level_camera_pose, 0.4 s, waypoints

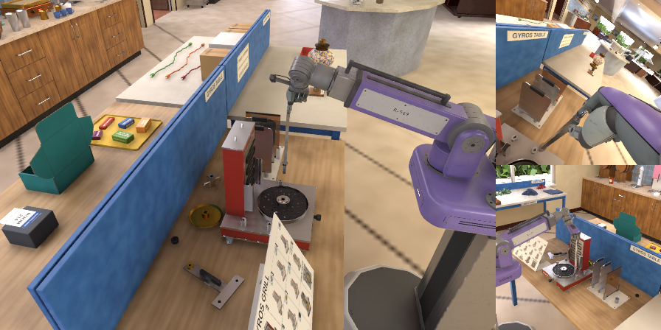R 153 579 1146, -11 99 3, 23 -1 97, 0, tips 18 39 122, 19 61 122, 7 32 70, -8 29 64, -17 31 56. Base. Camera 1021, 0 59 81, 100 1 0
R538645537489599503523499597000t500500500i500500500m500500500r500500500l500500500 B500500500

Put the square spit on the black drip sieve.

R534648504490599503522500597000t504521490i501480493r500500499l501500501
